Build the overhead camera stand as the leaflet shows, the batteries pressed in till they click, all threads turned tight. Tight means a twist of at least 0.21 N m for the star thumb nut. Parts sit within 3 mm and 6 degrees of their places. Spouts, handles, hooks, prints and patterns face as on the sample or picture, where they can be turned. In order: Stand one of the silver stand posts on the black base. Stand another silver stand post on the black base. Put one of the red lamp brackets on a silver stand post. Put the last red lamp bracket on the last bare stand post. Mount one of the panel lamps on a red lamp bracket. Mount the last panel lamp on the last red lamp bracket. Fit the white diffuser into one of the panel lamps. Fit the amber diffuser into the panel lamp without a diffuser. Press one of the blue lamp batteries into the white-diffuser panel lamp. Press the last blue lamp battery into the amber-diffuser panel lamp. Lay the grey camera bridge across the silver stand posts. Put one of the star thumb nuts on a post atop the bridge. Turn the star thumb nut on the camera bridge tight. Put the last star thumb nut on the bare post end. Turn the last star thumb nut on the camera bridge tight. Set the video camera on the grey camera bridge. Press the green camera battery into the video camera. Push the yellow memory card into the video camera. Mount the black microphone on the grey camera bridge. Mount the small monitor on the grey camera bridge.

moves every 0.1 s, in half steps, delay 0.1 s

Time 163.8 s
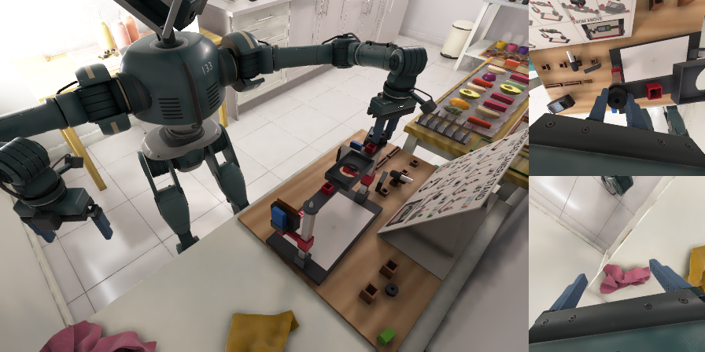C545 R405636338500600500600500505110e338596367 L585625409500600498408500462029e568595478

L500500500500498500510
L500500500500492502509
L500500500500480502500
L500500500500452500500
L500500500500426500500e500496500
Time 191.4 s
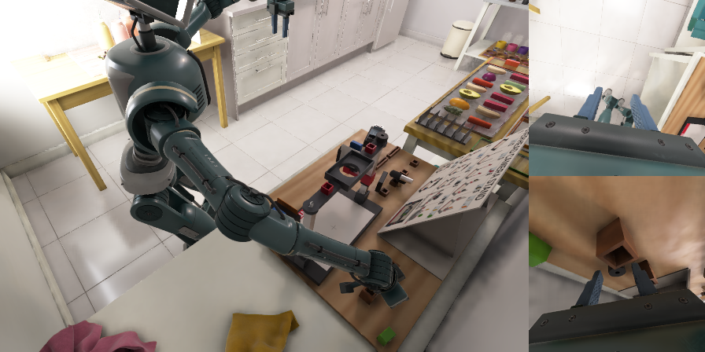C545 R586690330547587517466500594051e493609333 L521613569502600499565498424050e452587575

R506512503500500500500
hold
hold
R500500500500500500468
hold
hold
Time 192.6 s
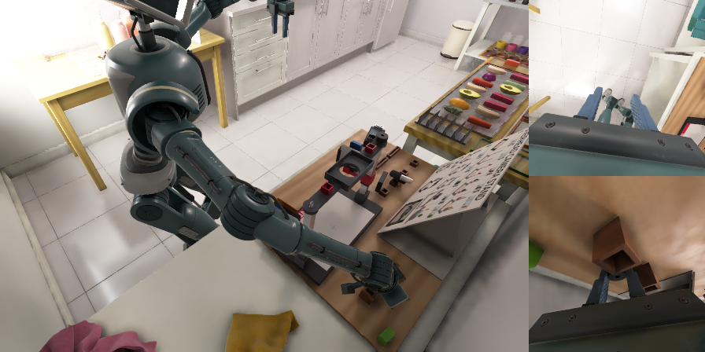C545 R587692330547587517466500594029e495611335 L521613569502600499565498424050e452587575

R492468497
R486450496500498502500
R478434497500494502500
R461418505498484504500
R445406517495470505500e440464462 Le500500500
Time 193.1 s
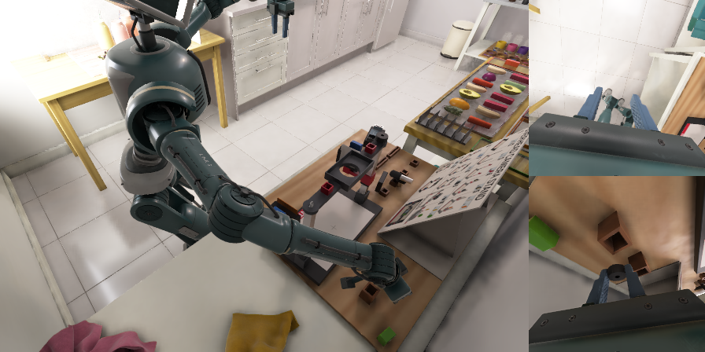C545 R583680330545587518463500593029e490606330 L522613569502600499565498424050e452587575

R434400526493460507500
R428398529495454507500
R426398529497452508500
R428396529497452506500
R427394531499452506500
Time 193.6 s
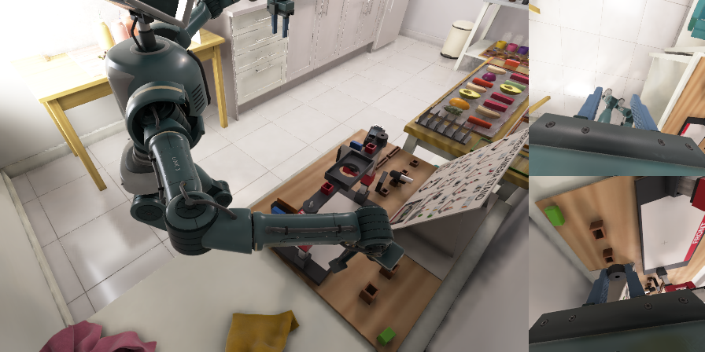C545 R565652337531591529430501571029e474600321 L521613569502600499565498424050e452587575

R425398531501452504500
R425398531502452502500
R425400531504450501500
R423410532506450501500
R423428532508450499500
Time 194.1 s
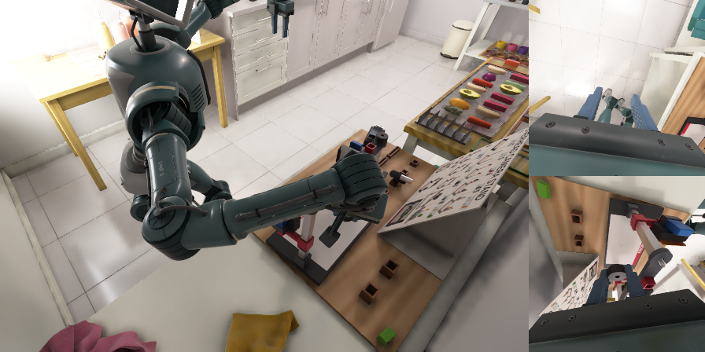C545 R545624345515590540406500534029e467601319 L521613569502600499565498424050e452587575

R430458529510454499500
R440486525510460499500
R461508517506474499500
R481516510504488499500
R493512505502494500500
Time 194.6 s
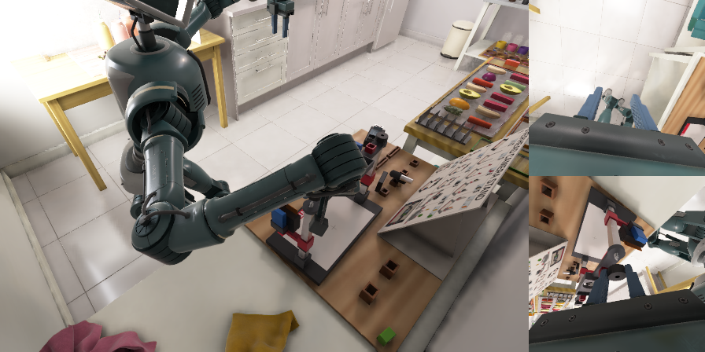C545 R529618351501587549400501501029e462603318 L521613569502600499565498424050e452587575

hold
hold
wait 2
R502504500
R502508500
R502508500
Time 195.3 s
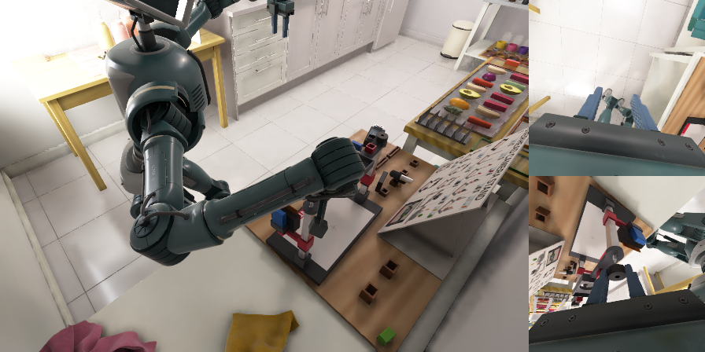C545 R529619352500587549400500500029e462603318 L521613569502600499565498424050e452587575

R500510502
R500510502
R500512500
R500512498
R500514500
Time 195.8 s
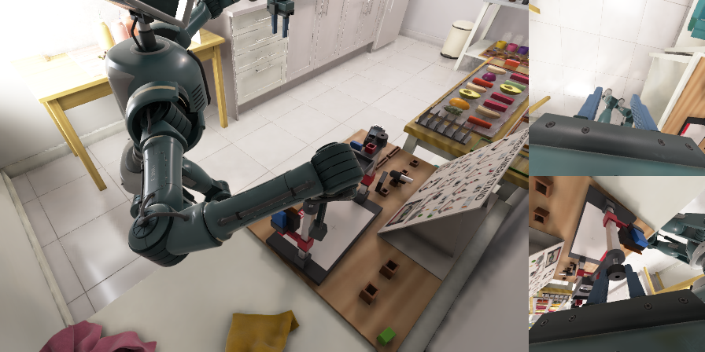C545 R529622352500587549400500500029e461604318 L521613569502600499565498424050e452587575

R500512500
R500510500
hold
hold
hold
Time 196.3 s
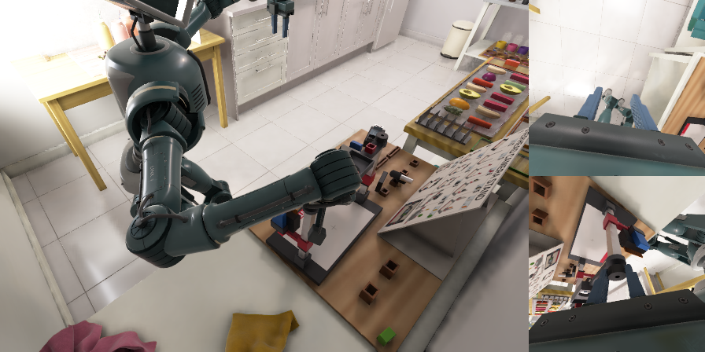C545 R529624352500587549400500500029e460604318 L521613569502600499565498424050e452587575

R502504500500506500500
R502504500500518500500
R500504500500540500500
R500504498500562498500
R500504498502578498500
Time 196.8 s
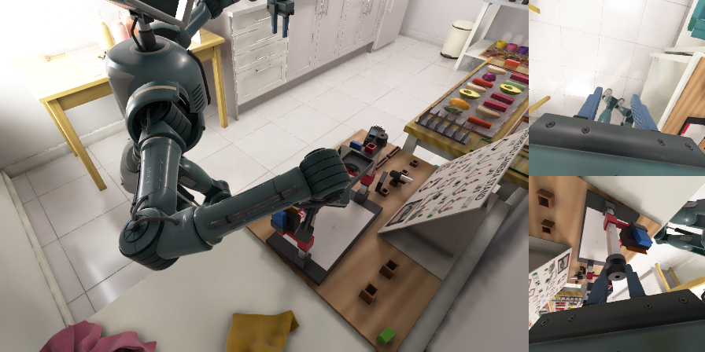C545 R529624352515587547404501528029e454607317 L521613569502600499565498424050e452587575

R500504500502584500500e448530499
R502504500500588500500
R502504500500590500500
R500504498502590500500e474510501
R500504498502586500500
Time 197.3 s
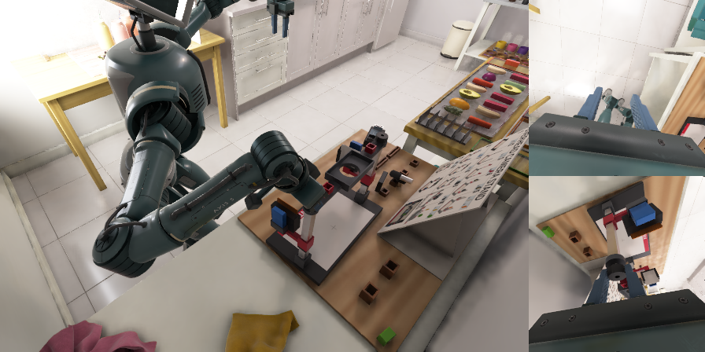C545 R530624352543587525448501585029e444612317 L521613569502600499565498424050e452587575

R500504500502578500500
R500504500502564500500
R500504500500538500500
hold
hold
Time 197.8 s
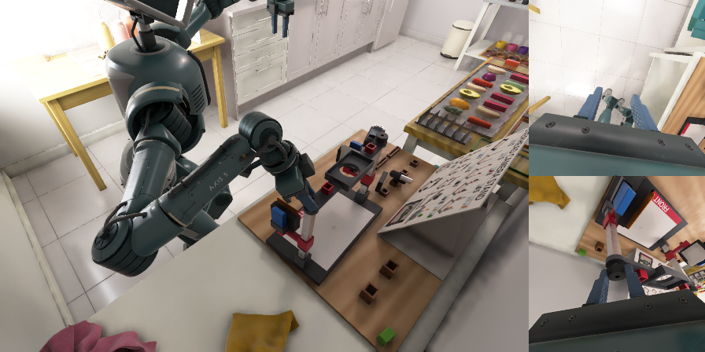C545 R530625352551586499499501600029e444610317 L521613569502600499565498424050e452588575

hold
R500504500502500500510
hold
hold
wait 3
R500500500496492503500
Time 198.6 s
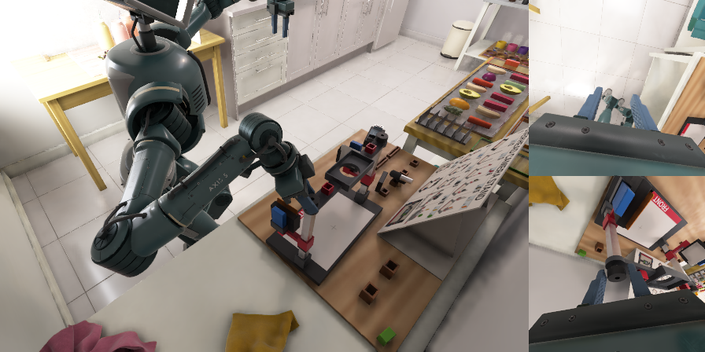C545 R530625352551586500499500600039e444610317 L521613569502600499565498424050e452588575

R500500502489482509500
R500500502478460515500
R500502500469438522500
R500504500466422530500
R500502500468410532500
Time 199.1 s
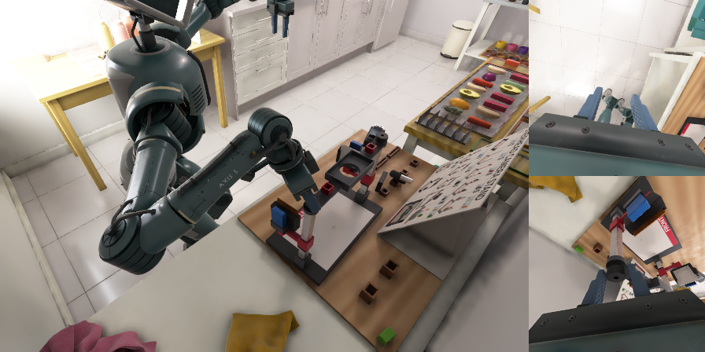C545 R529625352541591500469514594039e449607316 L521613569502600499565498424050e452588575

R500502500472404533500
R500502500476402533500
R500500502481400534500
R500500502488400531500
R500500500493398521500
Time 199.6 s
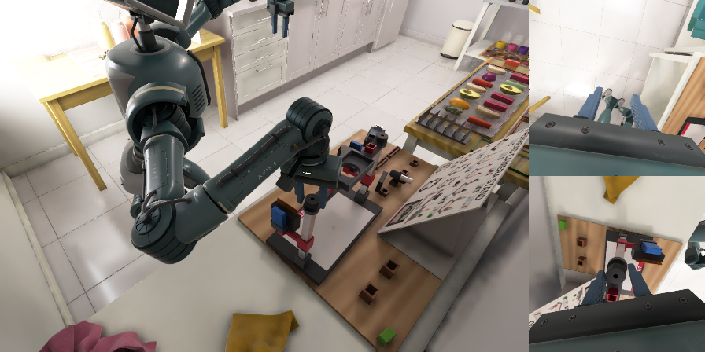C545 R529626352507600499402507521039e467601319 L521613569502600499565498424050e452588575

R500500498497398510500
R498500500498400504500
R498500500498402502500
R500500500498400500500
R502500500500400500500
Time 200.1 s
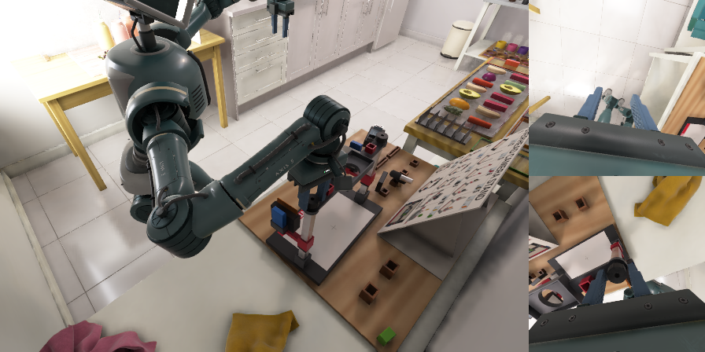C545 R529626352500600499421499439039e469600320 L521613569502600499565498424050e452588575

R500500500500400500500
R500500500500400500500
R500500500500410500500
R500500500498428502500
R500500500498460502500
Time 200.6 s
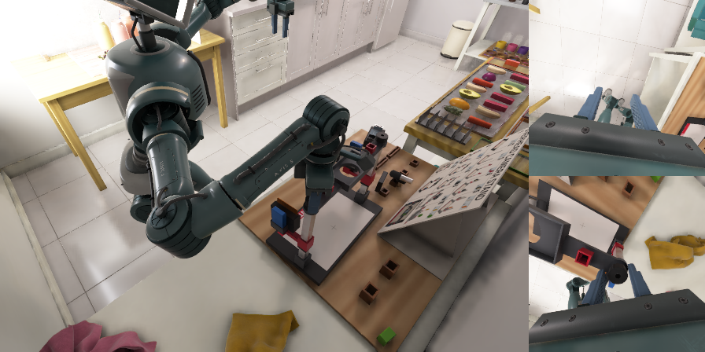C545 R529626352501600499500499400039e468600320 L521613569502600499565498424050e452588575

R500500500500486500500
hold
R500500500
R500500500500502500486
R500500498500510500500
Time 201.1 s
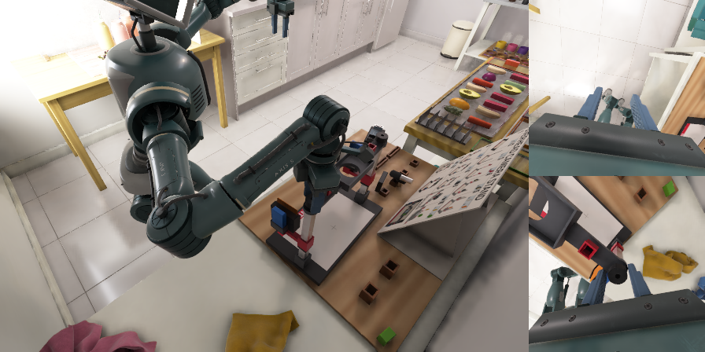C545 R529626352500600499518499402039e469600320 L521613569502600499565498424050e452588575

R500500498500522500500
R500500498500550500500
R500500500500576498500
R500500500500594498500
R500500500500604500500
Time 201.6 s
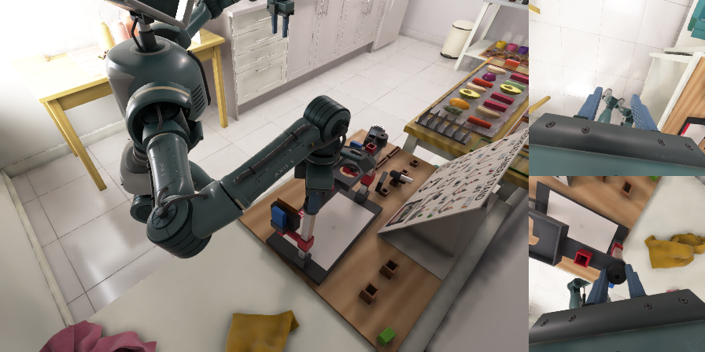C545 R529626351500600499482499402029e468601320 L521613569502600499565498424050e452588575

R500500500500608500500
R500500500500610498500
R500500500500608498500
R500500500502612498500
R500500500502612498500
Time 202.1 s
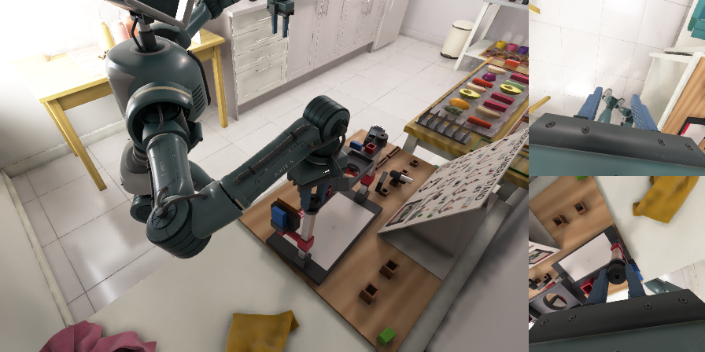C545 R529626351501600499407500462029e469601320 L521613569502600499565498424050e452588575

R500500500502608500500
R500500500502610500500
R500500500500610498500
R500500502500610498500
R500500500502608498500
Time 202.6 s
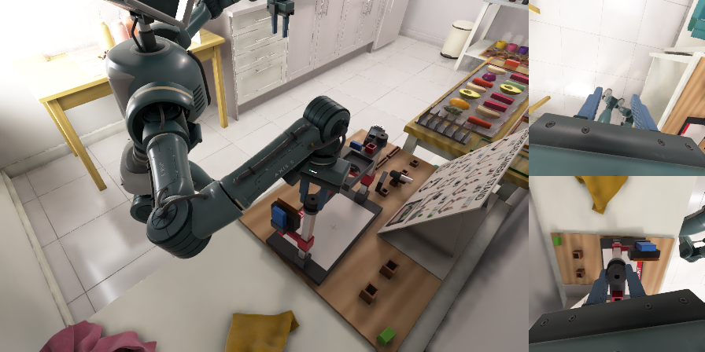C545 R529626351501600498421501561029e469601320 L521613569502600499565498424050e452588575

R500500500502610498500
R500500500502610498500
R500500500502608498500
R500500500502608498500
R500502500502612498500
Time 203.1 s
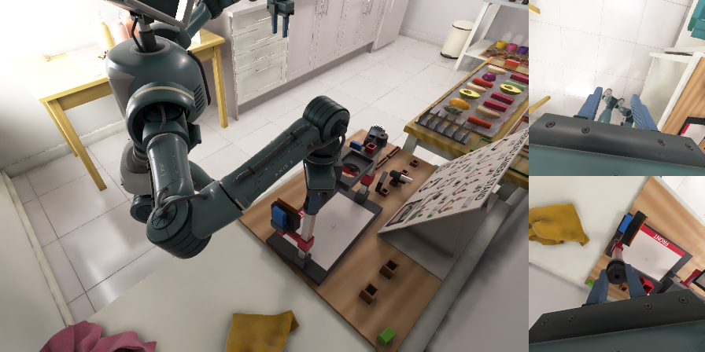C545 R529626351500600499512501599029e469601320 L521613569502600499565498424050e452588575

R500502500502610498500
R500502500502608498500
R502502500502610498500
R502502500500612498500
R500502500500610498500
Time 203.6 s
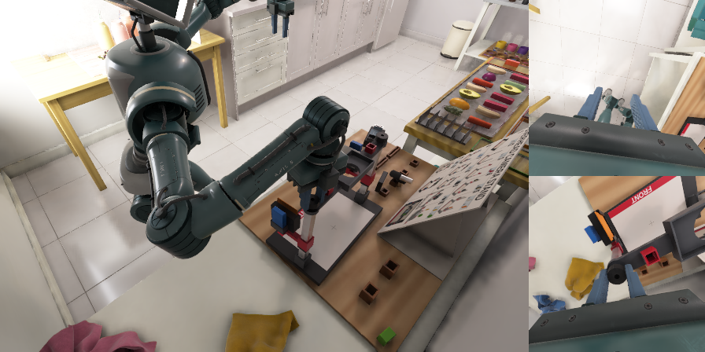C545 R529626351500600499592500540029e469601320 L521613569502600499565498424050e452588575

R500502500502608498500
R500502500502608498500
R500502500500596498500
R500502500500578498500
R500502500500546500500
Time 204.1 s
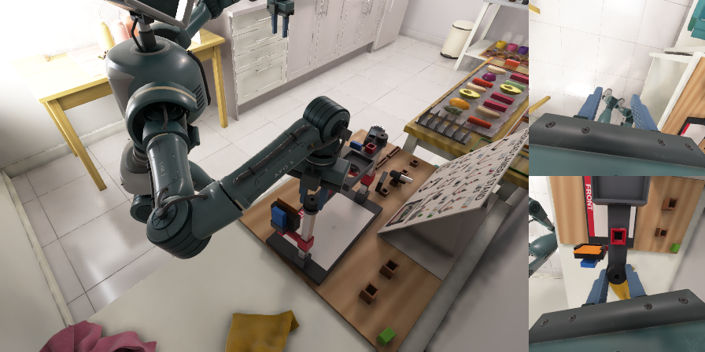C545 R529626351500600499583499445029e469601320 L521613569502600499565498424050e452588575

hold
R500502500500502500500
hold
R500502500500498500510
R500502500500490500509
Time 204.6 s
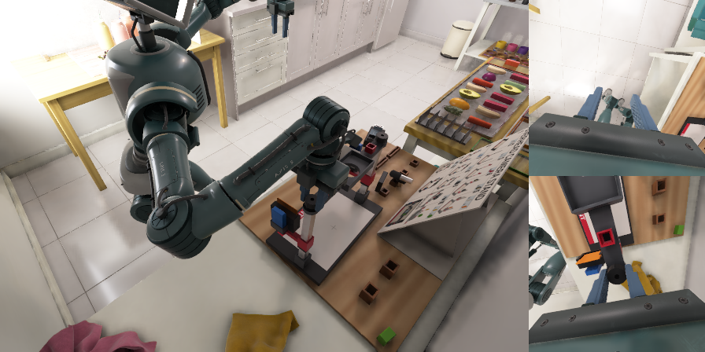C545 R529626351500600499570499429032e469601320 L521613569502600499565498424050e452588575

R500500500500478500500
R500498500500452500500
R500500500500428500500
R500500500500410502500
R500500500498400502500
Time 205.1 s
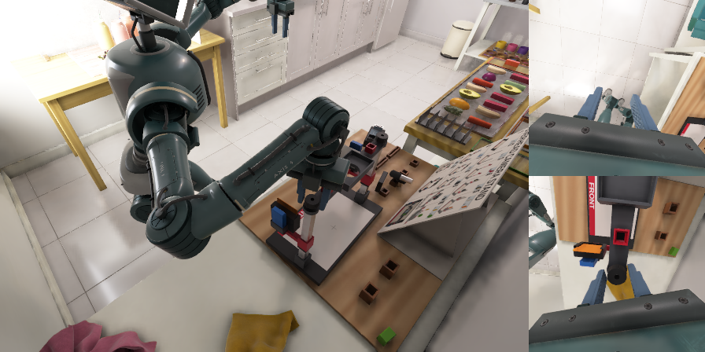C545 R529626351500600499596499474038e468601320 L521613569502600499565498424050e452588575

R500500500498396502500
R500500500500396500500
R500500500500396500500
R500500500498396502500
R500500500498394502500
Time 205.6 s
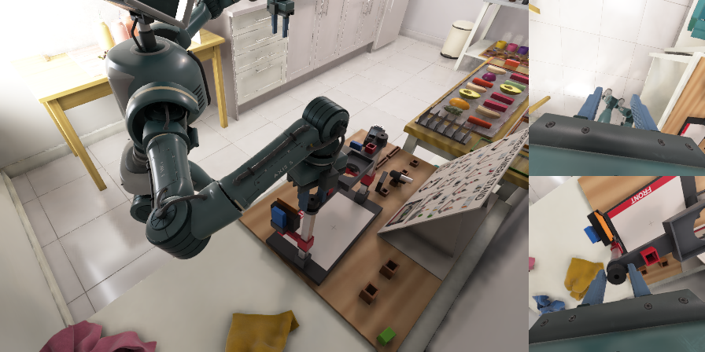C545 R529626351501600499582500558038e468601320 L521613569502600499565498424050e452588575

R502500500500396502500
R500500498500396502500
R500500500500394502500
R500500500498394502500
R500500500498396500500
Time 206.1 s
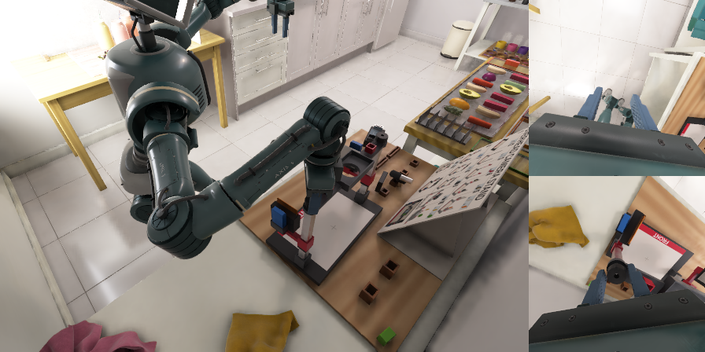C545 R529626351500600499495501600038e469601320 L521613569502600499565498424050e452588575

R500500500500398500500
R500500500500396502500
R500500500498396502500
R500500500498396502500
R500500500500394502500
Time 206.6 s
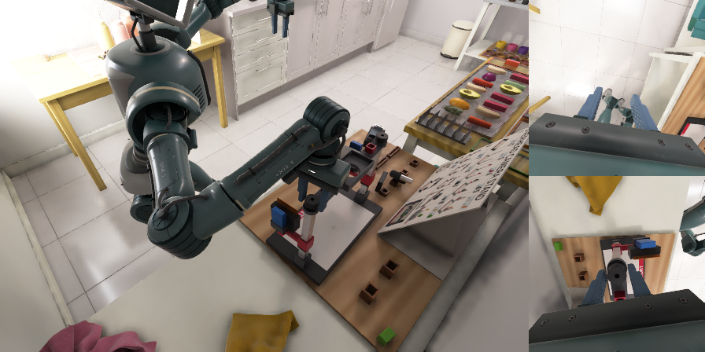C545 R529626351500600498414501551038e469601320 L521613569502600499565498424050e452588575

R500500500500396502500
R500500500500396500500
R500500500500396500500
R500500500498394500500
R500500500498396502500
